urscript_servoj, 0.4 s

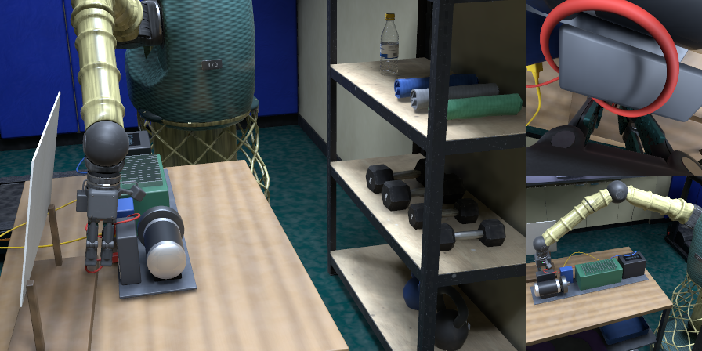R joints 114 14 4 59 -23 -55 -83, 951 -428 863, -2 -16 -99, 100 -10 0, 25. Torso joints 623. Base. Camera 2350 -499 1530, -90 27 -35, 30 95 -3
servoj([1.9872, 0.2486, 0.0658, 1.0383, -0.3964, -0.9652, -1.4439])
rq_move(198)
set_torso([0.623])
set_base([0.000, 0.000, 0.0000])

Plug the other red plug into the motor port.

servoj([2.0154, 0.1762, -0.0118, 1.0526, -0.4486, -0.9883, -1.3827])
set_base([0.000, 0.000, -0.0001])
